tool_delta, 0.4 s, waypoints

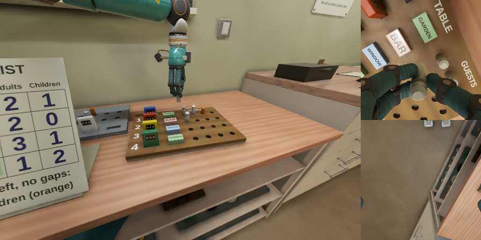R 284 -234 -82, 0 100 0, -70 0 72, 126, tips 0 -75 146, 12 74 147, -12 74 147. L -6 140 445, 1 100 -1, 33 0 94, 8, tips 0 13 145, 12 -11 146, -12 -12 147. Base. Head 46 30. Camera 1060, 0 51 86, 100 0 0

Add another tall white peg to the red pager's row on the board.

R500500500 L432518551500501497492t500493497i500505498m500508497 B500500500
